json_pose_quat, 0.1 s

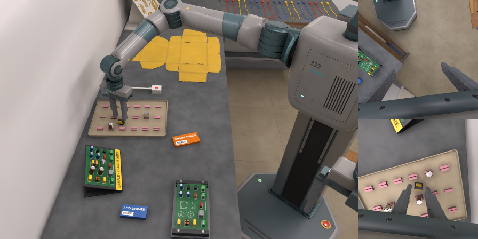R 474 -684 53, 0 1 -100, 33 -94 -1, 37. L 559 226 362, 0 0 -100, 0 100 0, 128. Base. Camera 1044 204 992, -53 -50 -68, -69 73 1
{"right": {"position": [0.474, -0.684, 0.053], "rotation": [0.003, -0.986, -0.167, -0.002], "gripper": 0.037}, "left": {"position": [0.559, 0.226, 0.362], "rotation": [0.001, 0.000, -1.000, -0.001], "gripper": 0.128}, "base": [0.000, 0.000, 0.000]}

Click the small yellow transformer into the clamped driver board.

{"right": {"position": [0.474, -0.684, 0.035], "rotation": [0.001, -0.986, -0.167, 0.002]}, "left": {"position": [0.559, 0.225, 0.362]}}
